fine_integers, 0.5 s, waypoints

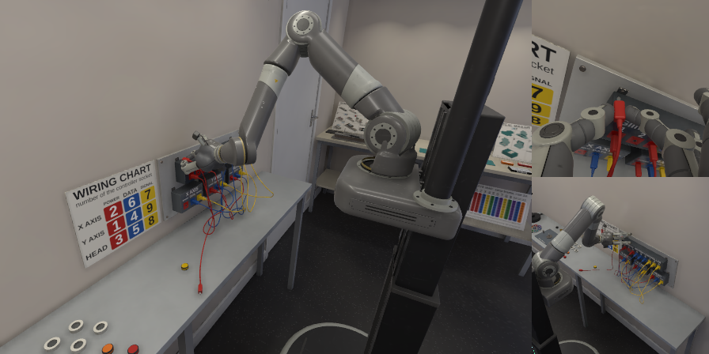R 715 61 1140, 91 -19 -36, -3 -91 41, 8, tips 0 -18 175, 30 100 174, 0 13 177, -30 99 174. Base. Camera 68 831 1523, 36 -84 -41, -91 -42 6
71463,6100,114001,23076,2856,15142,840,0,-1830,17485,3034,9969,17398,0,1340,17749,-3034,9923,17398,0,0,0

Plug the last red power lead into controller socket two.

65410,1809,111276,19568,4954,12304,0,0,1096,16021,3034,9582,17578,0,-2990,15000,-3034,9532,17607,-2,0,0
